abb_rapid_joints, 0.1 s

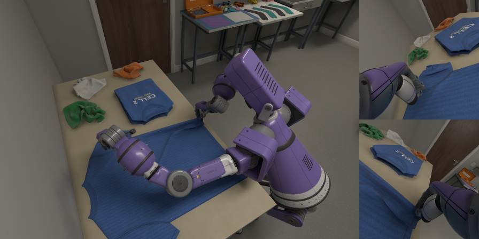R joints 150 6 -95 119 -103 104 -51, 440 52 862, 6 -2 -100, 94 -35 6, 0, tips 14 44 121, 19 59 125, 5 58 124, -12 54 122. L joints 120 70 -54 67 84 -75 -14, 606 513 915, 6 0 -100, -99 12 -6, 0, tips 15 -48 117, 24 -53 126, 4 -47 123, -12 -51 122. Torso joints 224. Base. Camera 11 743 1697, 44 -53 -73, -76 -65 2
T_ROB_R: MoveAbsJ [149.9,6.3,-95.3,118.9,-103.1,104.1,-50.5], vmax, fine, tool0;
T_ROB_R: g_MoveTo 0.0;
T_ROB_R: Set_thumb [14.0,44.4,121.3];
T_ROB_R: Set_index [18.7,58.8,124.7];
T_ROB_R: Set_middle [4.8,57.9,123.8];
T_ROB_R: Set_ring [-12.2,54.2,121.7];
T_ROB_L: MoveAbsJ [119.9,70.1,-53.6,66.8,84.3,-75.1,-13.5], vmax, fine, tool0;
T_ROB_L: g_MoveTo 0.0;
T_ROB_L: Set_thumb [14.9,-48.0,116.5];
T_ROB_L: Set_index [23.8,-52.9,126.4];
T_ROB_L: Set_middle [4.0,-46.9,123.2];
T_ROB_L: Set_ring [-12.5,-51.0,121.8];
Set_torso [224.4];
Set_base [0.0,0.0,0.0];

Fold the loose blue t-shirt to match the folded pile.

T_ROB_R: MoveAbsJ [150.1,4.5,-94.3,120.1,-101.6,105.4,-47.7], vmax, fine, tool0;
T_ROB_R: Set_thumb [20.0,72.1,105.5];
T_ROB_R: Set_index [19.5,38.2,116.2];
T_ROB_R: Set_middle [4.9,49.1,119.7];
T_ROB_R: Set_ring [-12.2,54.6,121.7];
T_ROB_L: Set_thumb [11.6,-42.3,118.8];
T_ROB_L: Set_index [24.3,-55.9,126.4];
T_ROB_L: Set_middle [3.7,-50.0,124.7];
T_ROB_L: Set_ring [-12.4,-51.1,121.8];
Set_base [12.6,-5.2,0.0];
